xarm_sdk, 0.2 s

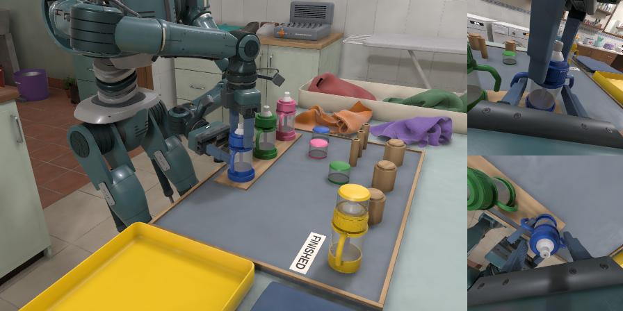R 457 -147 922, -1 0 -100, 77 -63 0, 72. L 449 -145 875, 97 -20 -17, -20 -98 0, 68. Base. Camera 859 -919 1291, -43 79 -43, 88 48 0
right.set_servo_cartesian([456.8, -147.0, 922.3, -179.9, 0.4, 50.7])
right.set_gripper_position(554)
left.set_servo_cartesian([449.3, -144.6, 875.2, -178.3, -80.4, -13.2])
left.set_gripper_position(526)
base.move(0.0, 0.0, 0.0)

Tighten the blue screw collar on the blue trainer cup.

right.set_servo_cartesian([456.7, -146.9, 922.9, -179.9, 0.3, 50.7])
left.set_servo_cartesian([452.0, -145.2, 875.2, -178.5, -80.4, -13.1])
